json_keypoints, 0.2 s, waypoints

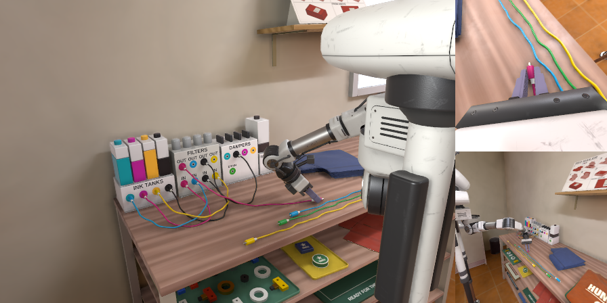R 676 -236 16, -25 -63 -74, -93 37 0, 14. Base. Camera -80 507 532, 84 -45 -31, -49 -87 -6
{"arm": {"points": [705.9, -161.1, 104.2, 691.9, -242.6, 15.6, 660.1, -230.0, 15.7]}, "base": [0.0, 0.0, 0.000]}

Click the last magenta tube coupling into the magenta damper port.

{"arm": {"points": [704.5, -160.5, 104.3, 685.4, -239.7, 15.6, 666.7, -232.6, 15.6]}, "base": [-0.3, 0.0, 0.000]}
